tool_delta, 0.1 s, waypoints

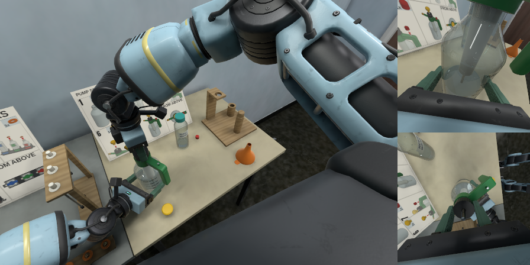R -173 416 306, 1 100 1, 49 1 -87, 44. L -175 579 302, 43 36 83, 89 -1 -46, 91. Base. Head -24 47. Camera 1384, 0 74 68, 100 0 0

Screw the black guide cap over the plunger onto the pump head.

R500500500500500500490 L500500500501500500493 B500501500 E504500
